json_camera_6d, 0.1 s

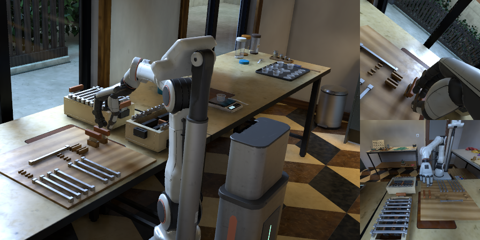R -295 16 1875, -11 91 39, -83 -30 48, 14, tips 21 49 177, 34 84 178, 9 84 178, -14 57 93, -30 55 85. Base. Camera 867, 8 -92 -38
{"arm": {"position": [-0.295, 0.016, 1.875], "rotation": [-0.554, 0.270, -0.788, -0.825, -0.305, 0.476], "gripper": 0.014, "thumb": [0.021, 0.049, 0.177], "index": [0.034, 0.084, 0.178], "middle": [0.009, 0.084, 0.178], "ring": [-0.014, 0.057, 0.093], "little": [-0.030, 0.055, 0.085]}, "base": [0.000, 0.000, 0.000]}

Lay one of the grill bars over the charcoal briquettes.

{"arm": {"position": [-0.344, 0.031, 1.857], "rotation": [-0.554, 0.270, -0.788, -0.825, -0.304, 0.476], "gripper": 0.014, "thumb": [0.021, 0.049, 0.177], "index": [0.034, 0.085, 0.178], "middle": [0.008, 0.085, 0.178], "ring": [-0.014, 0.057, 0.093], "little": [-0.030, 0.055, 0.085]}, "base": [0.000, 0.000, 0.000]}
